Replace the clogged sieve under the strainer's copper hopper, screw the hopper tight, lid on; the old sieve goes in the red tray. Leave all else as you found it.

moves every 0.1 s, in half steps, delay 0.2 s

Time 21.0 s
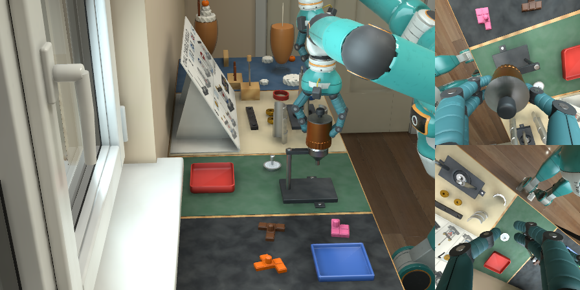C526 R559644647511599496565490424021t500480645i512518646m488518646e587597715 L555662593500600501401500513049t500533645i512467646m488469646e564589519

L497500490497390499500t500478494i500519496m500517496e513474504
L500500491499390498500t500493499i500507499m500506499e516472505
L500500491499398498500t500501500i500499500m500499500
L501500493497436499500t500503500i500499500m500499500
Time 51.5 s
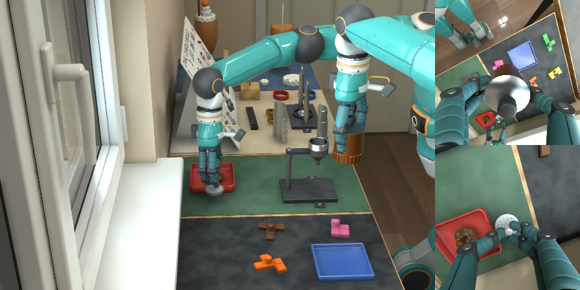C526 R494691585503599489472490405003t500489645i512511647m488506645e551627637 L561642540500600500453500412049t500533645i512466646m488469646e597591474

R541440506498480501500t500504498m500499500e496446554
R550432506499476498500t500504499e500448547
R555428506499476498500e502450544
R555428506499474498500t500505498i500493497e507454539
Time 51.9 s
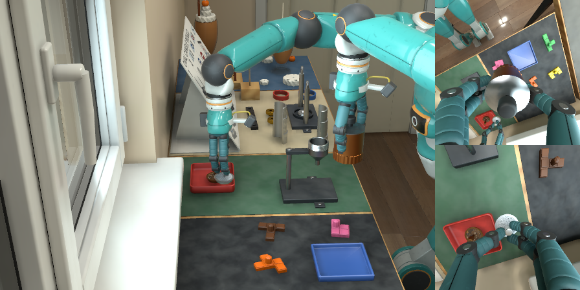C526 R502680586504599489486490402003t500489645i512511647m488505645e551616647 L561642540500600500453500412049t500533645i512466646m488469646e597592474

R555426506499474498500t500506498i500492497m500499500e509456534
R556432505499472498500t500505498i500493497e511458530
R564440505499470498500t500504498m500501500e512460532
R573450505499466498500m500501500
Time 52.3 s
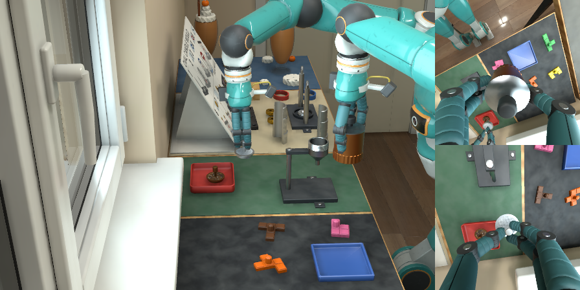C526 R514664587507599489505489401002t500489645i512511647m488505645e552607655 L561642540500600500453500412049t500533645i512466646m488469646e597592474

R576464508498464496500
R578478507500464496500
R578488507501464497500t500505498i500492497m500499499
R578498507499462498500t500504499i500493498m500499500e507488523
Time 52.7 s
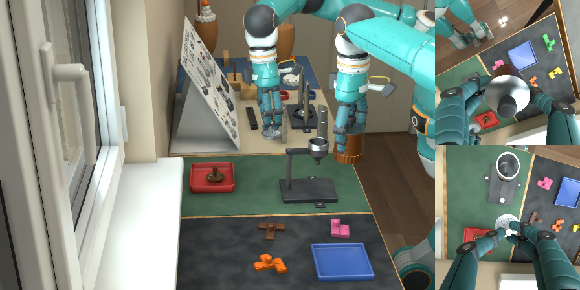C526 R531656589511599491531488406003t500489645i512511647m488505645e555601663 L561642540500600500453500412049t500533645i512466646m488469646e597591474

R578506507499462498500i500494498m500500501
R576506508501464497500
R566506506501470497500
R551504503501476497500
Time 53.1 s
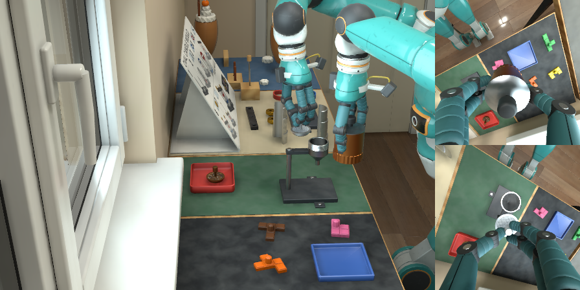C526 R548656591514599494556488418003t500488646i512511647m488505646e556600667 L561642540500600500453500412049t500533645i512466646m488469646e597591474

R528504501499486498500m500500499
hold
hold
hold
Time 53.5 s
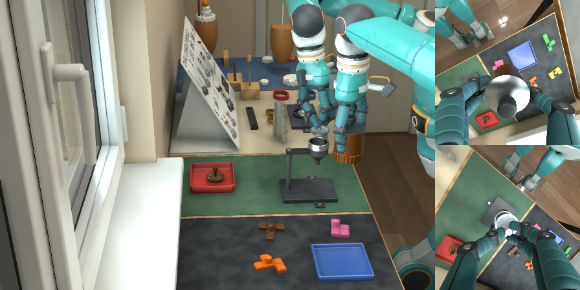C526 R555657591515599496565487425002t500488646i512511647m488505645e556601668 L561642540500600500453500412049t500533645i512466646m488469646e597591474

R501512502
R501526502
R499530503
R500524500
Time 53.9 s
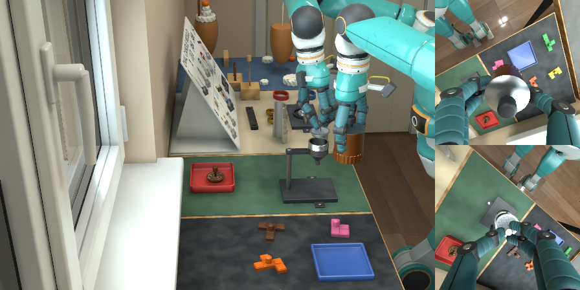C526 R555660592515599496565487425003t500488646i512511647m488505645e555602669 L561642540500600500453500412049t500533645i512466646m488469646e597591474

R500520500e499502498
R500516500
R500510500t500505498i500494498
Rt500504498i500495498
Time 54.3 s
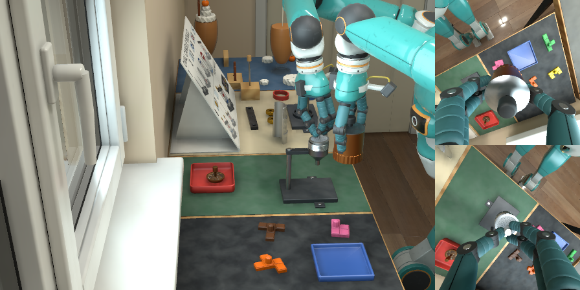C526 R555664592515599496565487425003t500488646i512510647m488505645e555603669 L561642540500600500453500412049t500533645i512466646m488469646e597591475

Rt500502499i500498499
Rt500499500i500501500m500501500 Lt500474493i500525492
Rt500498500i500503500m500503500
R502502499t500497500i500504500m500504500
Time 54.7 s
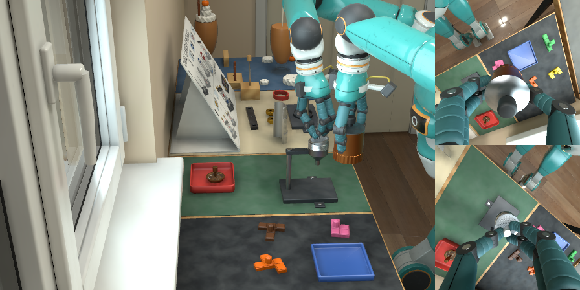C526 R555664592515599496565487425004t500487646i512511647m488505645e555604669 L561642540500600500453500412049t500533645i512466646m488469646e597591475

Rt500496500i500504500m500505500
Rt500494500i500506500m500509501
Rt500496500m500509502 Li500523493m500518495
hold
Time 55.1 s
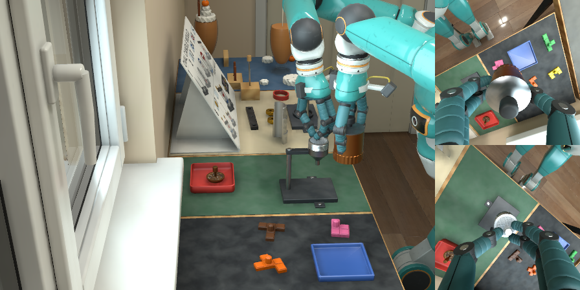C526 R555665592515599496565487425014t500482646i512516647m488511645e555604669 L561642540500600500453500412049t500534646i512467646m488470646e597591474

Rm500504501
hold
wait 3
R500478500
R500454504t500497500i500503500m500504500 L500498504
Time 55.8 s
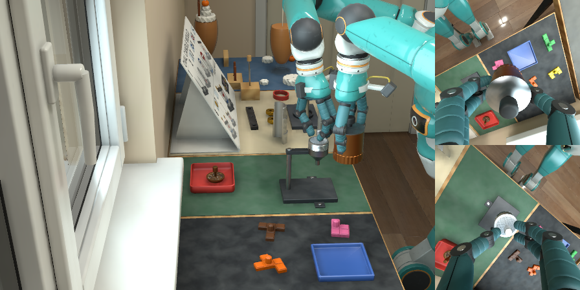C526 R555665592515599496565487425021t500480646i512519647m488518647e555604669 L561642540500600500453500412049t500534646i512467646m488470646e597591474

R503440523501500502500t500488500i500512500m500512500 L498500522
R506442551502500504500t500481500i500520500m500520500 L496504545
R508456577501500506500t500482500i500519500m500519500e530476568 L493506569
R509470592502500508500e540478581 L491508588
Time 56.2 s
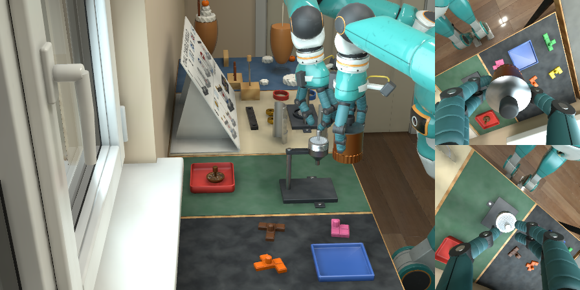C526 R555655595514599496565488425035t500473646i512525647m488525647e558599674 L560642543500600500453500412049t500534646i512467646m488470646e594590478

R510478598504498507500e544488585 L490508598
R510480598504498507500e549494585 L490508598
R510478598504500507500 L490508598
R509478596504500507500 L490508598
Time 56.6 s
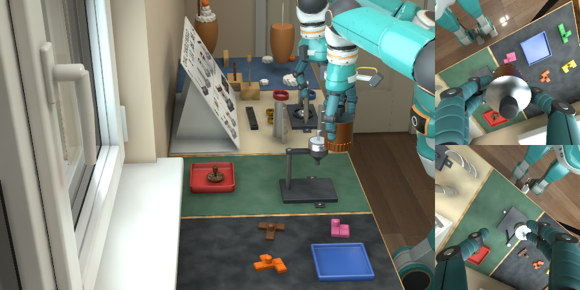C526 R557649615509600497566492425064t500459646i512540647m488540647e567596693 L558644562500600500453500412049t500534646i512467646m488470646e580585493

R510482594504500507500 L491510595
R509482588504500507500 L490508589e468490582
R507484571503500505500 L491506570e479492565
R505488549502500504500 L495502547e487496545
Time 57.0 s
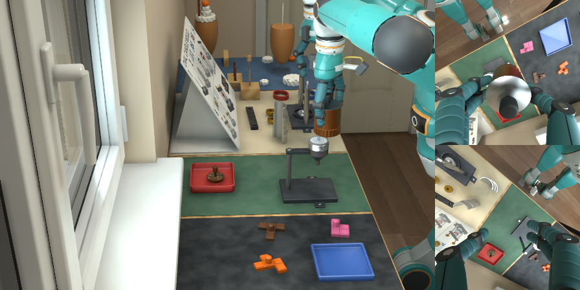C526 R559644636503600499566498425065t500459646i512541647m488541647e580597709 L556647583500600500453500412049t500534646i512467646m488470646e571582512

R503494523 L499502523e494498523
L499500507
R500500500
hold
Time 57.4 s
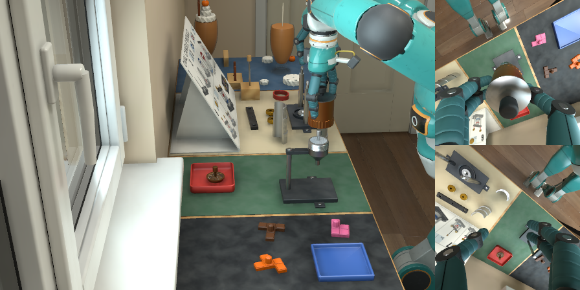C526 R559642645500600500566500425065t500459646i512541647m488541647e585598714 L555648592500600500453500412049t500534646i512467646m488470646e569582519

L500502500
L500518500
L499536503
L499544503
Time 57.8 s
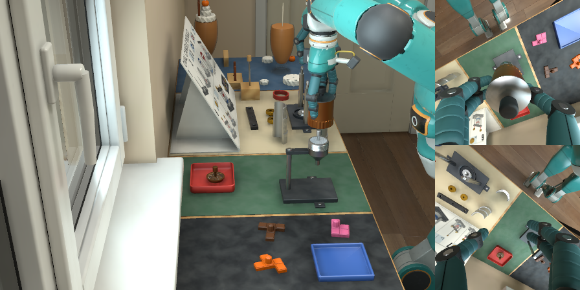C526 R559642645500600500566500425065t500459646i512541647m488541647e585598714 L555648592500600500453500412049t500534646i512467646m488470646e568582519

L499542503
L501532502
L501522502
L500516500
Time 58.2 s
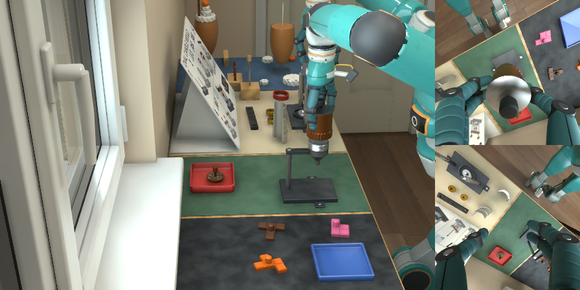C526 R559642645500600500566500425065t500459646i512541647m488541647e585598714 L555658593500600500453500412049t500534646i512467646m488470646e566586520

L500516500
hold
hold
hold
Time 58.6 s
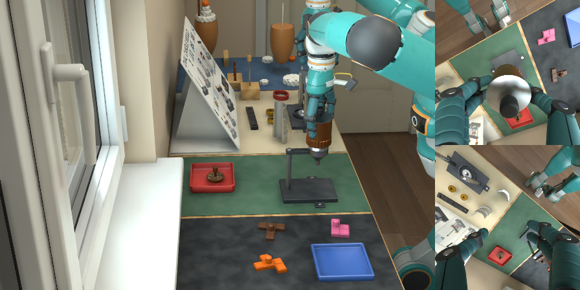C526 R559642645500600500566500425065t500459646i512541647m488541647e585598714 L555661593500600500453500412049t500534646i512467646m488469646e565587520

L499500498500546500500
L499500498502590499500
L499500498502608499500e489524492
L498500496500610500500
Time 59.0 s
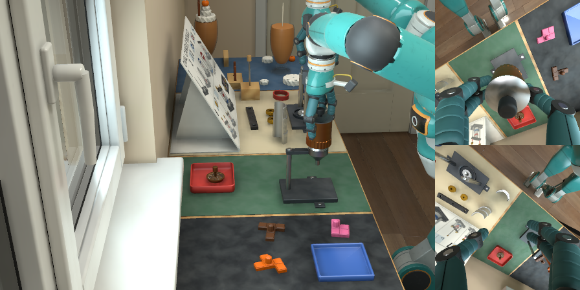C526 R559642645500600500566500425065t500459646i512541647m488541647e585598714 L555661593499600500434499425049t500534646i512467646m488469646e564590520

L498502496500610500500
L498500496500610500500
L495500496500610500500t500476492
L495500496500612500500e493522495
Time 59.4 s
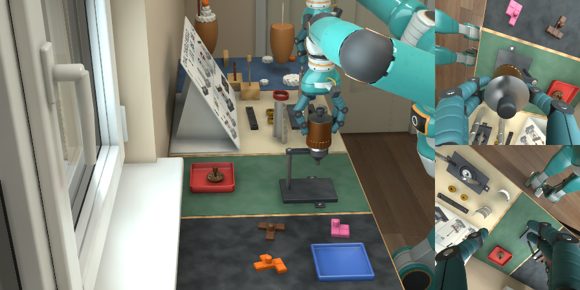C526 R560642645500600500566500425065t500459646i512541647m488541647e585597714 L555661593500600500400500495049t500533646i512466646m488468646e561595519

L495500496500610500500
L494500497500610500500
L494500497500610500500t500474492i500525493m500521494e492522497
L493500495500610500500
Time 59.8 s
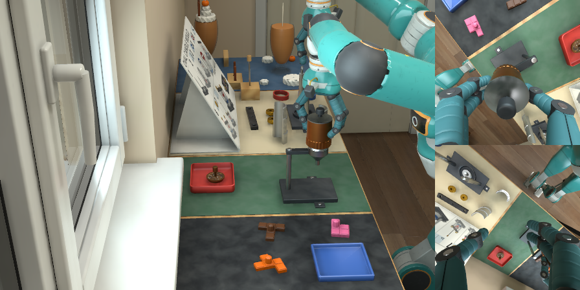C526 R560642645500600500566500425065t500459646i512541647m488541647e585598714 L556661593500600500429500570049t500533645i512466646m488468646e560600518

L492500497501610502500
L492500497501610502500e495518498
L492500497501610502500
L492500497501610502500
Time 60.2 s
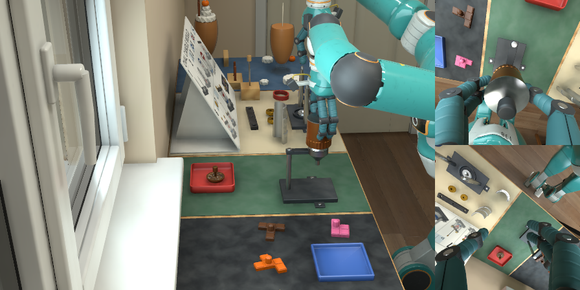C526 R560642645500600500566500425065t500459646i512541647m488541647e585597714 L556662593501600500502500600049t500533645i512466646m488468646e558605518

L493500499501610502500
L493500499501610502500t500472491i500525493m500521495e496514502
L494500501501610502500
L494500501501610502500
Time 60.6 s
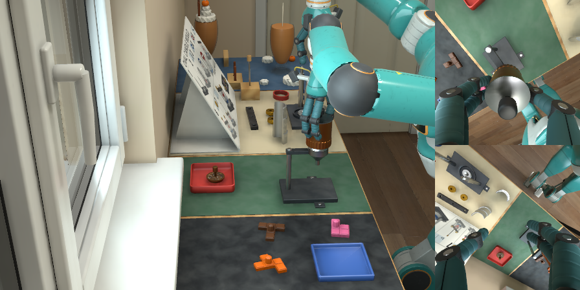C526 R560642645500600500566500425065t500459646i512541647m488541647e585598714 L556662592501600500574500567049t500533645i512467646m488469646e557609517

L496500500501610502500
L496500502500610500500t500478494i500519495m500516496
L496500502500612500500t500492499i500507499m500505499e496514502
L498500501500604500500t500501500i500499500m500499500
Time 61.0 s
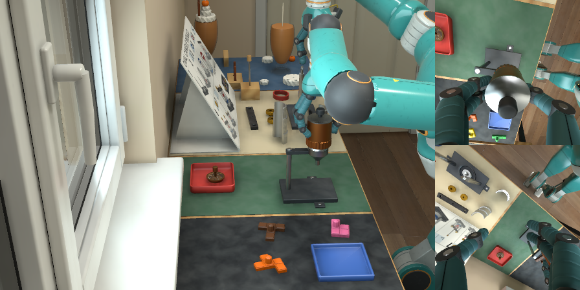C526 R559642645500600500566500425065t500459646i512541647m488541647e585598714 L555662592500600500600500492049t500534645i512467646m488469646e556613518

R500500500 L500500500500564500500t500502500i500498500m500498500
L500502500500522500500t500503500i500497500m500497500
Lt500504500i500497500m500496500
Li500497500
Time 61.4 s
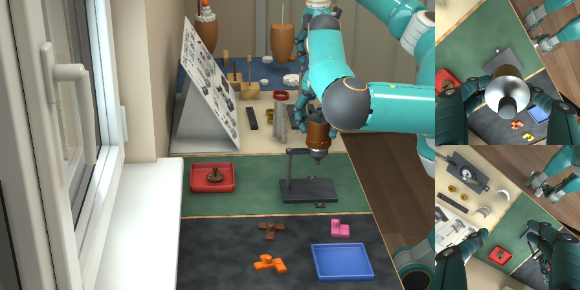C526 R559642645500600500566500425065t500459646i512541647m488541647e585598714 L555662592500600499578500437054t500536646i512464646m488467646e556615518

L500498500500492500500i500499500m500497500
L500498500500456500500m500498500
L501498502500414500500
L501498502500394500500e504480498
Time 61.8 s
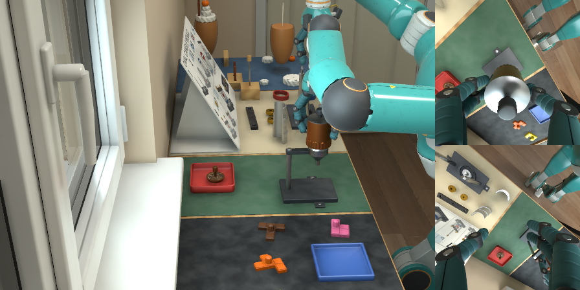C526 R559642645500600500566500425065t500459646i512541647m488541647e585598714 L555662592500600500582500442060t500539646i512462646m488463646e556615518

L500498500500392500500i500500501
L500500500500392500500
L500502500500390500500m500499501e505480497
L499500503500390500500
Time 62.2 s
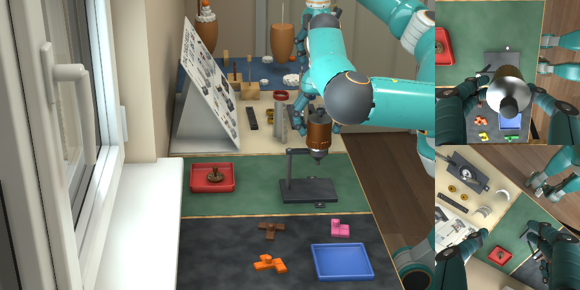C526 R559642645500600500566500425065t500459646i512541647m488541647e585597714 L555661592500600500599500515060t500539646i512462646m488463646e556611518

L498498501500392500500m500499500
L500500500500392500500e506480499
L500500500500390500500
L500500500500390500500
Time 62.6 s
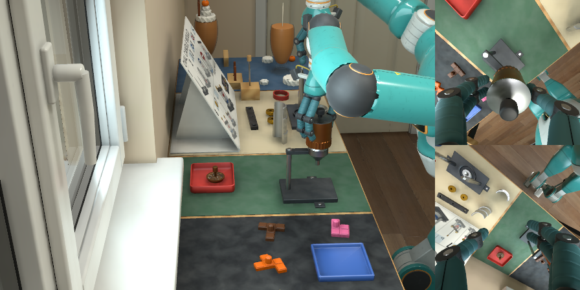C526 R559642645500600500566500425065t500459646i512541647m488541647e585597714 L555661592500600500557500582061t500540646i512462647m488462647e558606517

L498498501500392500500
L498500501499392498500e508474503
L497500499499392498500
L499500498500390500500
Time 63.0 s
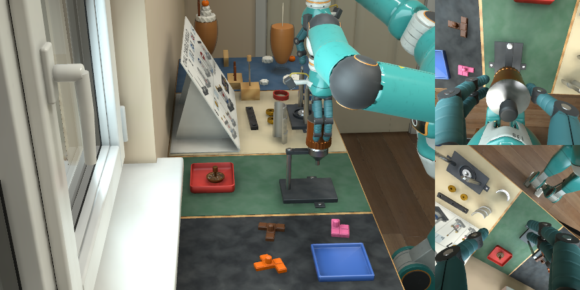C526 R559642645500600500566500425065t500459646i512541647m488541647e585598714 L555662593500600500478500598061t500540646i512462647m488461646e559602517

L499500498498390501500
L500500500498392501500
L500500500500392500500e511474499
L502500499500390500500
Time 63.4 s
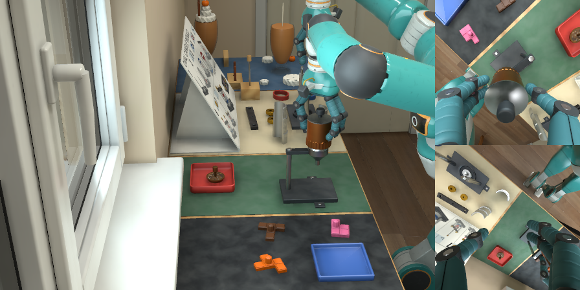C526 R559642645500600500566500425065t500459646i512541647m488541647e585598714 L555661592500600500414500551061t500540646i512462647m488461646e561598518

L501500497500390500500
L500500500500392500500
L500500500500392500500t500496500i500504500m500504500e513470504
L502500499499390498500t500495500i500505500m500505500
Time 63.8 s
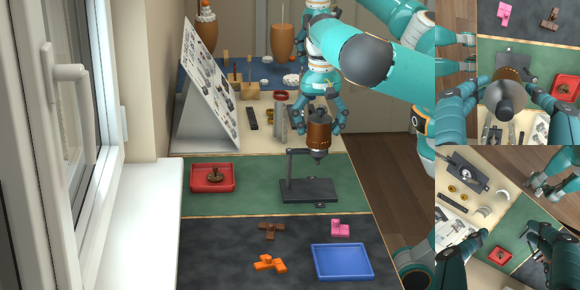C526 R559642645500600500566500425065t500459646i512541647m488541647e585598714 L555662592500600500404500472061t500540646i512462647m488461646e563593518

L500498500499398498500t500495500i500505500m500505500
L497500499500436500500t500495500i500499500m500499500
Lt500498500i500501500m500501500
L499500498t500489498i500510498m500509499
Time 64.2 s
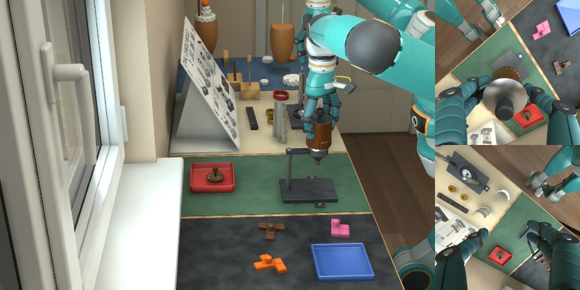C526 R560642645500600500566500425065t500459646i512541647m488541647e585598714 L555661592500600500449500414054t500535646i512464647m488464647e565588519

L500500500500508500500t500479494i500519496m500518497
L500500500500544500500t500472489i500526493m500524494
L500500500500586500500t500473490i500525494
L500500500500606500500t500471490i500526494m500525494
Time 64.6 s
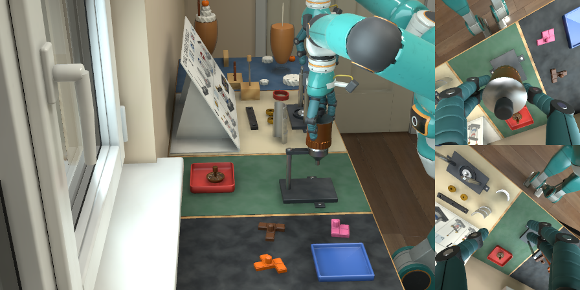C526 R559642645500600500566500425065t500459646i512541647m488541647e585598714 L555661592500600500447500415050t500531645i512465647m488465647e565589519

L500500500500608500500t500472490e490522494
L500500500500608500500
L501500497500610500500
L501498497500610500500
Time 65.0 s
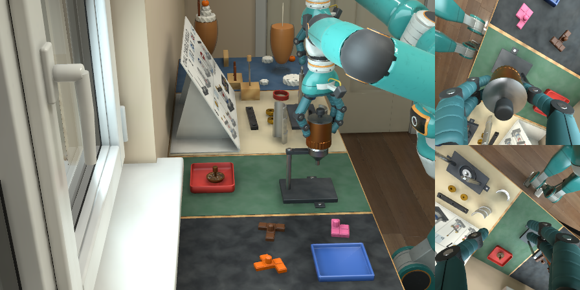C526 R559642645500600500566500425065t500459646i512541647m488541647e585598714 L555662593500600500403500476049t500531645i512465647m488465646e562594518

L501498497500610500500e494516497
L501500497500610500500t500473490i500525494m500523494
L500500496501610502500
L500498496501608502500
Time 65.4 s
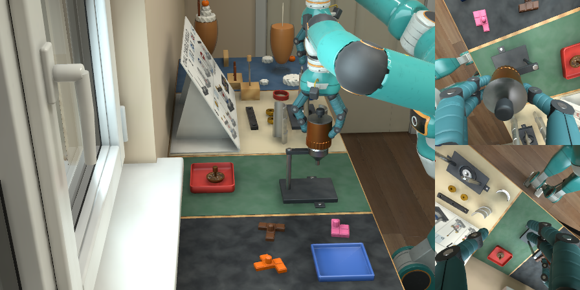C526 R559642645500600500566500425065t500459646i512541647m488541647e585598714 L555662593501600500416500555049t500531645i512466647m488466646e560599518

L500498496500608500500
L497500495500608500500e495518498
L497500495501610502500
L497498495501610502500
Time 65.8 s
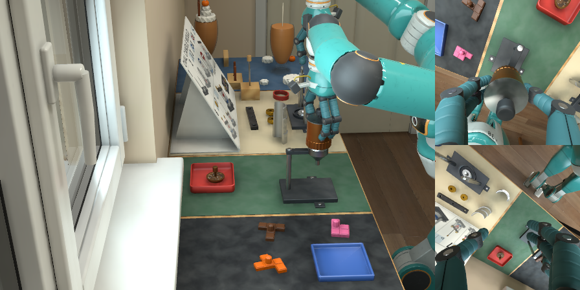C526 R559642645500600500566500425065t500459646i512541647m488541647e585598714 L555662593501600500482500598049t500532645i512467647m488467646e558604518

L497498495500610500500
L498498496500610500500e496514497
L498498496501608502500t500470490i500521494m500520495
L497498495501608502500
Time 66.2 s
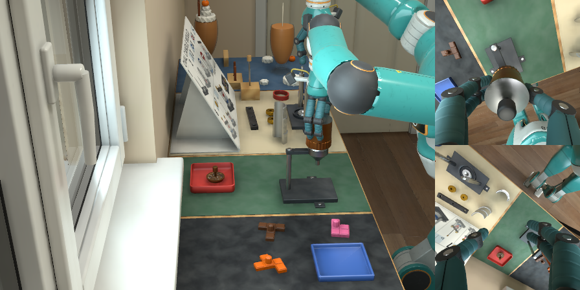C526 R559642645500600500566500425065t500459646i512541647m488541647e585598714 L556662593501600500560500580049t500533645i512467647m488468646e557608518

L495498496500610500500
L495498496500610500500e497514499
L495498496500608500500t500477494i500517497m500515497
L495498496500608500500t500492498i500506499m500505499
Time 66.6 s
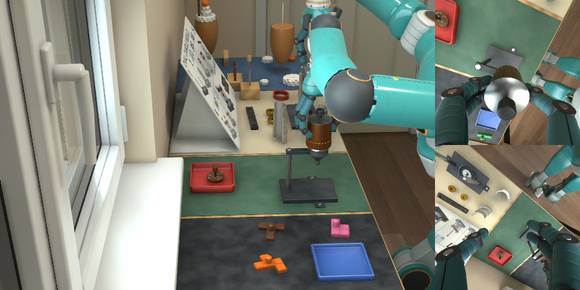C526 R559642645500600500566500425065t500459646i512541647m488541647e585598714 L556662593500600500599500511049t500533645i512467647m488468646e556612518

L495498496500602500500t500501500i500499500m500499500
L496500497500564500500t500502500i500498500m500498500
Lt500503500i500497500m500497500
Lt500503500i500497500m500496500
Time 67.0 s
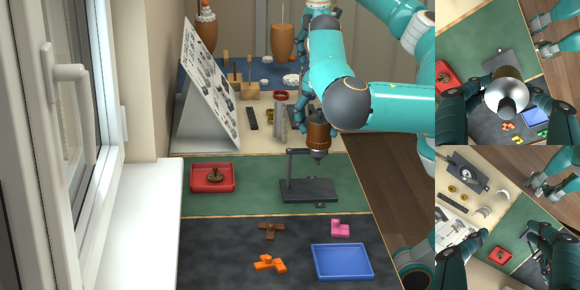C526 R559642645500600500566500425065t500459646i512541647m488541647e585598714 L555662592500600500580500440053t500535645i512466647m488466646e555616518

L500500500500500500500i500497500
hold
L502500499500492500500t500501500
L502500499500454500500m500499500e503486501
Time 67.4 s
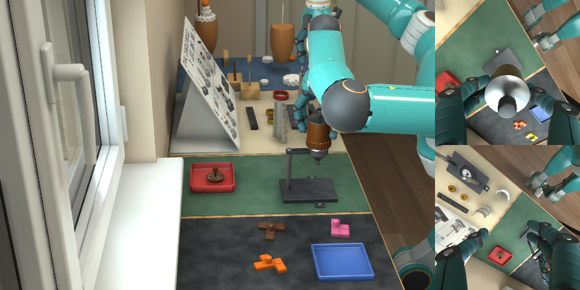C526 R559642645500600500566500425065t500459646i512541647m488541647e585598714 L555662592500600500578500437059t500539645i512462647m488463646e555616518

L501500502500414500500
L501498502500396500500
L501500502500392500500
L498500501500390500500e505478497
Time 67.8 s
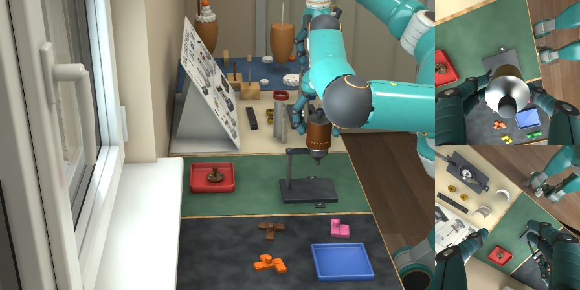C526 R559642645500600500566500425065t500459646i512541647m488541647e585598714 L555662592500600500599500485060t500539645i512462647m488462646e556613518

L498500501500390500500
L500498500500390500500
L500500500500392500500
L498500501500392500500e506478499
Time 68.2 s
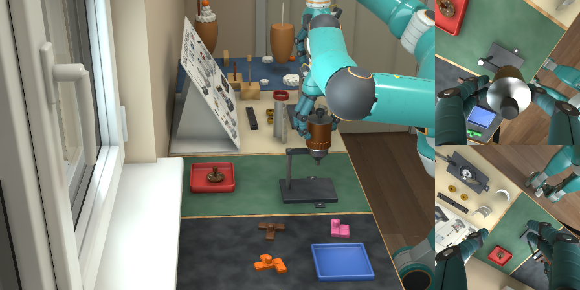C526 R559642645500600500566500425065t500459646i512541647m488541647e585597714 L555662592500600500579500562060t500539645i512462647m488462646e557609517

L498500501500390500500
L498498501500390500500
L500500500500392500500
L500502500500392500500e508476498
